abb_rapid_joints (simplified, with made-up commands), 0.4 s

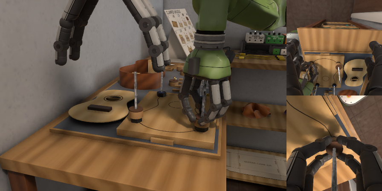R joints -56 19 16 68 135 127 43, 352 210 61, 1 1 -100, -85 53 0, 7, tips 18 -10 146, 18 12 146, -18 11 146, -18 -12 146. L joints 26 -5 72 51 75 -165 -131, 476 395 221, 0 0 -100, 100 1 0, 126, tips 18 74 147, 18 -74 147, -18 -74 147, -18 74 147. Torso joints 774. Base. Camera 324 726 293, 28 -90 -34, -95 -30 0
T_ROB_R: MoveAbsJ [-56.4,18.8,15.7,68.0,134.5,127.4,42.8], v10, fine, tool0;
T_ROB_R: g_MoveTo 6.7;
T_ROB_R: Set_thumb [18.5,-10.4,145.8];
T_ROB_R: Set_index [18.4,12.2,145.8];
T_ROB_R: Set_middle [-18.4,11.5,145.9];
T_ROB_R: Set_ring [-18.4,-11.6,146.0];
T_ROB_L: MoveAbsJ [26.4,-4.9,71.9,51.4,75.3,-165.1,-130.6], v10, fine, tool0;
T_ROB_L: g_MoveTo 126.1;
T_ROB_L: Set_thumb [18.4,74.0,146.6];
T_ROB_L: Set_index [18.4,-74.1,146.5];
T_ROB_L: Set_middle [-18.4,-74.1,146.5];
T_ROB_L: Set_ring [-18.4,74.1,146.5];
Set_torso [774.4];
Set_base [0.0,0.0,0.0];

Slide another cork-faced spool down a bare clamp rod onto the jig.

T_ROB_R: MoveAbsJ [-56.5,19.0,15.6,67.7,134.5,127.5,43.1], v10, fine, tool0;
T_ROB_R: g_MoveTo 11.5;
T_ROB_R: Set_thumb [18.7,-13.6,146.3];
T_ROB_R: Set_index [18.4,13.9,146.0];
T_ROB_R: Set_middle [-18.4,14.2,146.2];
T_ROB_R: Set_ring [-18.4,-14.1,146.2];
Set_base [0.1,0.1,0.0];
